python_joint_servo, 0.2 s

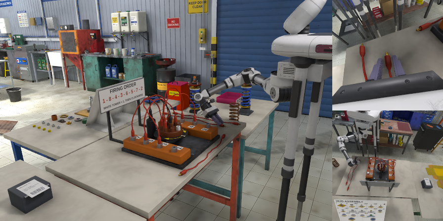R joints 39 96 -114 91 132 -104 43, 608 17 25, -78 -2 -62, -3 100 1, 28. Torso joints 622. Base. Camera -292 1429 662, 67 -68 -31, -72 -69 -4
arm.servo_j([0.688, 1.675, -1.986, 1.584, 2.309, -1.811, 0.755])
arm.gripper.move(0.028)
torso.move(0.622)
base.move(0.000, 0.000, 0.000)

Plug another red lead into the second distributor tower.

arm.servo_j([0.692, 1.664, -1.992, 1.591, 2.298, -1.800, 0.757])
